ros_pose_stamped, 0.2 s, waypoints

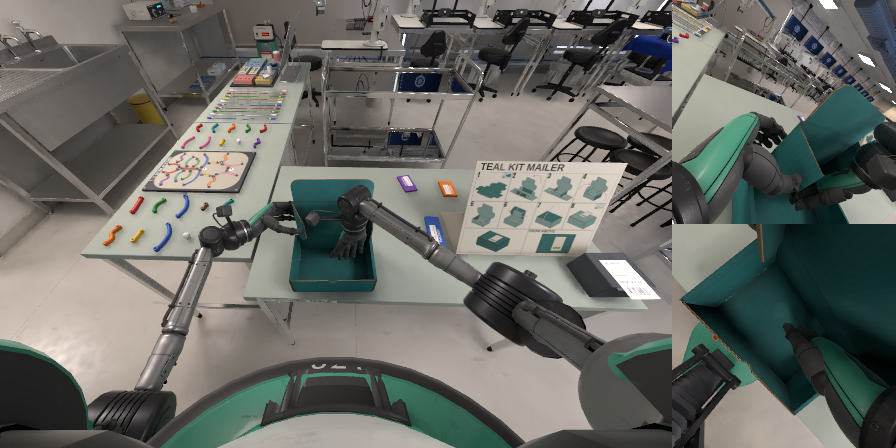R 371 -45 857, -72 -18 -67, 65 17 -74, 30, tips 56 104 75, 27 143 97, 4 153 102, -18 145 98, -40 123 85. L 485 102 946, 1 -95 -31, -100 0 0, 57, tips 16 -10 124, 21 -82 125, 4 -82 125, -13 -83 122, -28 -84 109. Base. Head 0 50. Camera 82 0 1429, 63 0 -78, 0 -100 0
right_pose: {position: {x: 0.3713, y: -0.0449, z: 0.8565}, orientation: {x: -0.561, y: -0.722, z: 0.318, w: 0.251}}
right_gripper: {position: 0.0297}
right_thumb: {thumb_x: 0.0558, thumb_y: 0.1038, thumb_z: 0.0746}
right_index: {index_x: 0.0268, index_y: 0.1435, index_z: 0.0967}
right_middle: {middle_x: 0.0041, middle_y: 0.1534, middle_z: 0.1017}
right_ring: {ring_x: -0.0178, ring_y: 0.1449, ring_z: 0.0977}
right_little: {little_x: -0.0401, little_y: 0.1226, little_z: 0.0852}
left_pose: {position: {x: 0.4851, y: 0.1017, z: 0.9458}, orientation: {x: 0.574, y: -0.572, z: 0.416, w: 0.413}}
left_gripper: {position: 0.0574}
left_thumb: {thumb_x: 0.0160, thumb_y: -0.0096, thumb_z: 0.1242}
left_index: {index_x: 0.0207, index_y: -0.0820, index_z: 0.1254}
left_middle: {middle_x: 0.0040, middle_y: -0.0819, middle_z: 0.1252}
left_ring: {ring_x: -0.0128, ring_y: -0.0829, ring_z: 0.1215}
left_little: {little_x: -0.0275, little_y: -0.0842, little_z: 0.1091}
base: {forward: 0.0000, left: 0.0000, turn_left: 0.000}
head: {pan: -0.001, tilt: 0.873}

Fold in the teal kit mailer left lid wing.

right_pose: {position: {x: 0.3698, y: -0.0467, z: 0.8481}, orientation: {x: -0.549, y: -0.715, z: 0.337, w: 0.270}}
right_gripper: {position: 0.0323}
right_thumb: {thumb_x: 0.0562, thumb_y: 0.1038, thumb_z: 0.0741}
right_index: {index_x: 0.0269, index_y: 0.1432, index_z: 0.0969}
right_middle: {middle_x: 0.0083, middle_y: 0.1590, middle_z: 0.0944}
right_little: {little_x: -0.0401, little_y: 0.1227, little_z: 0.0851}
left_pose: {position: {x: 0.4881, y: 0.1006, z: 0.9435}, orientation: {x: 0.575, y: -0.571, z: 0.416, w: 0.413}}
left_gripper: {position: 0.0475}
left_thumb: {thumb_x: 0.0149, thumb_y: -0.0152, thumb_z: 0.1239}
left_index: {index_x: 0.0207, index_y: -0.0770, index_z: 0.1255}
left_middle: {middle_x: 0.0040, middle_y: -0.0769, middle_z: 0.1252}
left_ring: {ring_x: -0.0128, ring_y: -0.0779, ring_z: 0.1215}
left_little: {little_x: -0.0275, little_y: -0.0790, little_z: 0.1091}
base: {forward: 0.0001, left: 0.0000, turn_left: 0.000}
